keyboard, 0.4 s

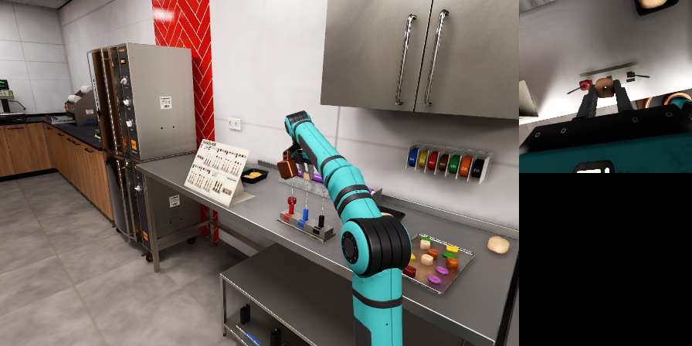R 198 359 1103, 25 94 23, 68 0 -73, 29. Base. Camera 602, 0 31 95, 100 -1 0

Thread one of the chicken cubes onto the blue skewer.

> f53 q2 x6
